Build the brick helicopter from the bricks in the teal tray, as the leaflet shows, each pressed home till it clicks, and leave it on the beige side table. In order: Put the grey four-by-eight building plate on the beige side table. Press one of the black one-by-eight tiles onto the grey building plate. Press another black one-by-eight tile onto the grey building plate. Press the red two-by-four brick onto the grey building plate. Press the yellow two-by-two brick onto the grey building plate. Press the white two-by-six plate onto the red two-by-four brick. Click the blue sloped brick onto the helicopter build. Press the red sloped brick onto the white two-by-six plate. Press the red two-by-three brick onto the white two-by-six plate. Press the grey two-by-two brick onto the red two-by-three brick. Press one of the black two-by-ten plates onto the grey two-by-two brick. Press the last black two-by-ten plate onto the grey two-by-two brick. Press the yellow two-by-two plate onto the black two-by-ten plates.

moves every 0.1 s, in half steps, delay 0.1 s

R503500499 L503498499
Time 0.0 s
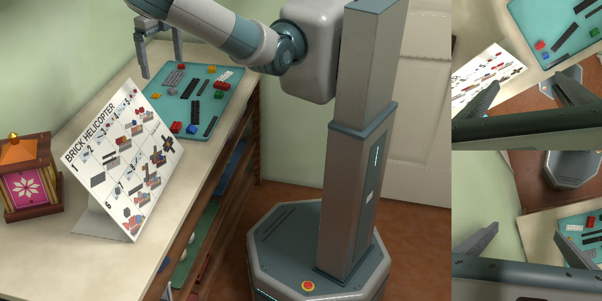C536 R542663744500600500436500423128e536558668 L443664581500600500564500577128e457578499

Re510494506
Re531482510
R504498500e550470517
Re554470519
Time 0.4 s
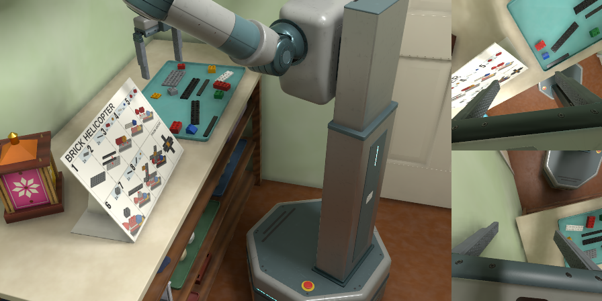C536 R541663744500600500436500423128e537557668 L443664581500600500564500577128e457578499

hold
hold
hold
hold
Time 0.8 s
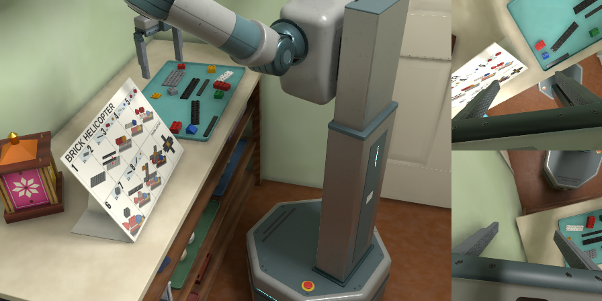C536 R542663744500600500436500423128e544553670 L443664581500600500564500577128e457578499

hold
hold
hold
B499500504
B497500511
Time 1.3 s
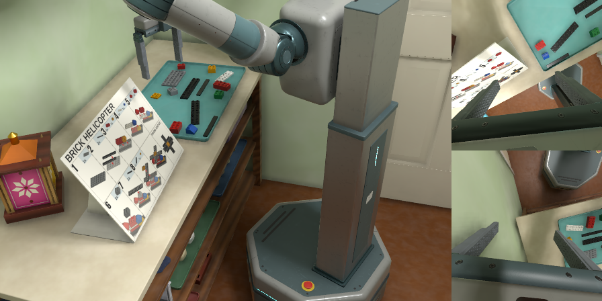C536 R542663744500600500436500423128e544553670 L443664581500600500564500577128e457578499

B495501519
B492501527
B490502535
B488502543
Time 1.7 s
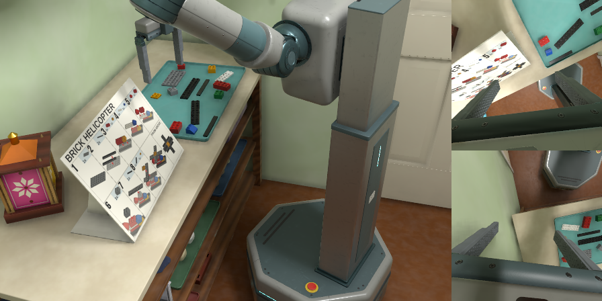C536 R535663741500600500441500420128e542553667 L445664572500600500560500580128e463578491

B486502549
B484501555
B483502561
B482502567
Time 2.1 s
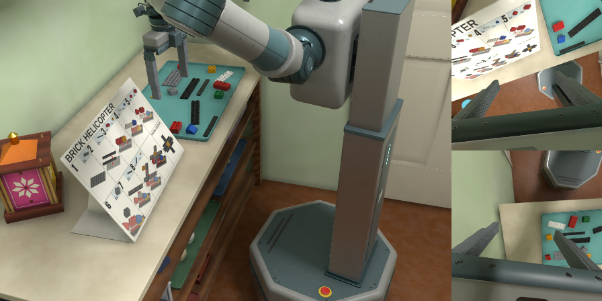C536 R517663729500600500453500412128e535553657 L453664549500600500547500588128e483578471

B480502572
B479502575
B479502578
B478502580
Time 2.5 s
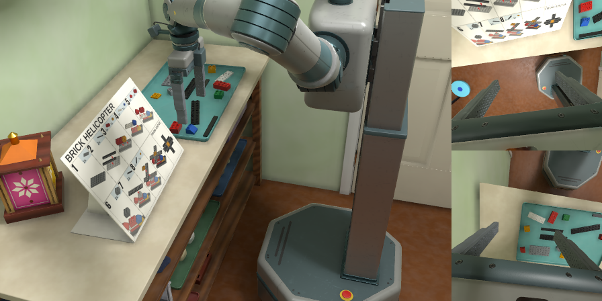C536 R495663707500600500473500404128e527553641 L471664518500600500527500596128e517578449

B477502581
B477502581
B478502581
B478502580
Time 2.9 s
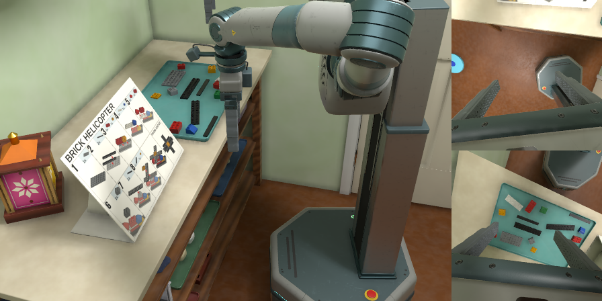C536 R475663677500600500498500400128e523553622 L499664488500600500502500600128e561578433

R501500503 B478502577
B479502574
B481502570
B482502566
